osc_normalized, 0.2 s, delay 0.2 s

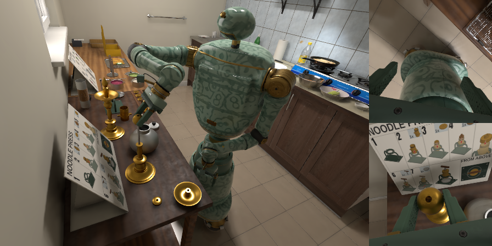R 561 -109 1092, 56 -27 -78, -43 -90 1, 42. L 274 80 653, 0 0 -100, 0 -100 0, 110. Base. Camera 959 369 1501, -69 -46 -56, -61 79 9

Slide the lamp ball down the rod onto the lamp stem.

[-0.001, 0.000, -0.040, 0.000, 0.000, 0.000, 0.43, 0.000, 0.000, 0.000, 0.000, 0.000, 0.000, -1.00, 0.000, 0.000, 0.000]
